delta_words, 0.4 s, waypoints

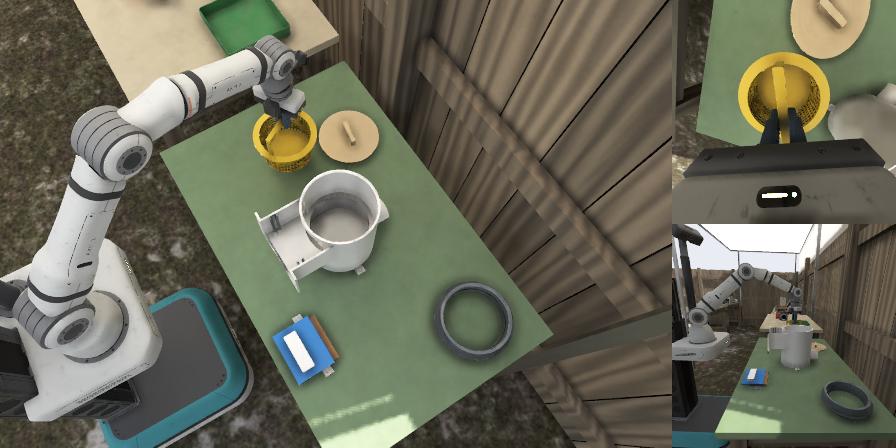R -131 1037 677, -1 100 -1, 89 0 -47, 12. Camera 1237, 0 93 36, 100 0 0

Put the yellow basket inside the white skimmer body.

R right 40 up 143 near 68 ccw 24 tipleft 1 close 12
